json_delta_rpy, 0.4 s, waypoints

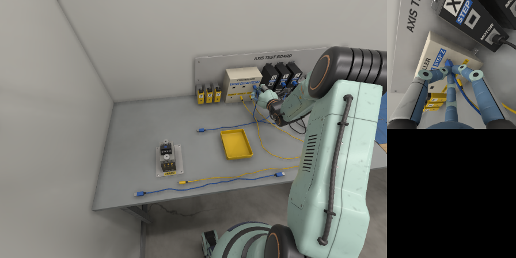R 657 -226 970, 96 2 -29, -29 1 -96, 1, tips 0 -8 146, 8 5 147, -8 4 147. Base. Head -8 54. Camera 41 200 1542, 59 -8 -81, -14 -99 0

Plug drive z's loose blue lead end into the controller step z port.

{"arm": {"position": {"x": 15.6, "y": 0.6, "z": 0.5}, "rotation": {"roll": 0.0, "pitch": 0.1, "yaw": 0.1}, "grip": 0.06, "thumb": {"thumb_x": 0.0, "thumb_y": 13.2, "thumb_z": -8.1}, "index": {"index_x": -20.0, "index_y": -11.8, "index_z": -14.0}, "middle": {"middle_x": 18.0, "middle_y": -9.9, "middle_z": -13.0}}, "base": {"forward": 0.1, "left": 0.0, "turn_left": 0.0}}
